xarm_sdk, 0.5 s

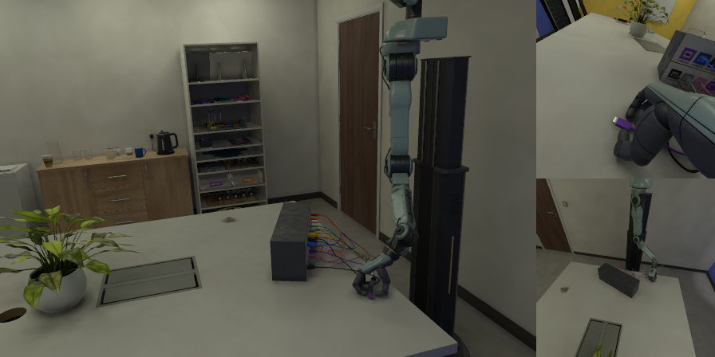R 357 354 749, 14 33 -93, 91 -40 0, 14, tips 22 33 129, 24 80 131, 8 52 90, -13 48 80. Base. Camera 927 1598 1574, -16 -95 -26, -98 18 -5
arm.set_servo_cartesian([356.7, 353.6, 749.2, -180.0, -21.0, 66.2])
arm.set_gripper_position(103)
arm.move_thumb(22.3, 33.0, 128.7)
arm.move_index(23.5, 80.0, 131.0)
arm.move_middle(7.7, 52.1, 89.8)
arm.move_ring(-13.4, 48.5, 79.8)
base.move(0.0, 0.0, 0.0)

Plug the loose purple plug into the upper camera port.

arm.set_servo_cartesian([356.9, 354.2, 746.9, -180.0, -21.0, 66.2])
arm.set_gripper_position(42)
arm.move_thumb(22.3, 38.1, 128.7)
arm.move_index(23.6, 72.9, 130.9)
arm.move_middle(7.6, 52.1, 90.0)
arm.move_ring(-13.4, 48.5, 79.9)
